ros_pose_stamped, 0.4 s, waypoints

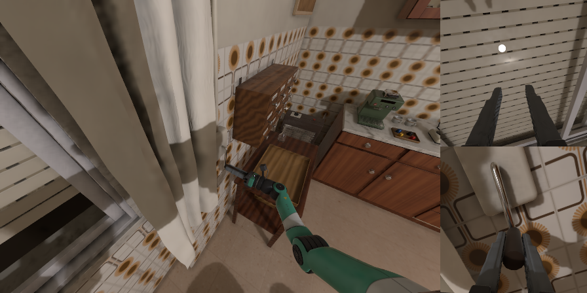R 482 -486 1010, 100 3 0, 2 -90 -44, 24. L 529 351 1376, 93 21 31, -22 97 0, 36. Base. Head -55 42. Camera 248 -70 1580, 43 -61 -67, -82 -57 0
right_pose: {position: {x: 0.4816, y: -0.4857, z: 1.0098}, orientation: {x: -0.692, y: 0.151, z: -0.685, w: 0.170}}
right_gripper: {position: 0.0238}
left_pose: {position: {x: 0.5294, y: 0.3512, z: 1.3765}, orientation: {x: -0.066, y: 0.585, z: 0.092, w: 0.803}}
left_gripper: {position: 0.0357}
base: {forward: 0.0000, left: 0.0000, turn_left: 0.000}
head: {pan: -0.960, tilt: 0.733}

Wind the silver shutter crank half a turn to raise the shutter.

right_pose: {position: {x: 0.4795, y: -0.4250, z: 1.0381}, orientation: {x: -0.652, y: 0.271, z: -0.646, w: 0.289}}
right_gripper: {position: 0.0000}
left_pose: {position: {x: 0.5292, y: 0.3528, z: 1.3770}, orientation: {x: -0.065, y: 0.585, z: 0.092, w: 0.803}}
base: {forward: 0.0000, left: 0.0001, turn_left: 0.000}
head: {pan: -0.957, tilt: 0.733}
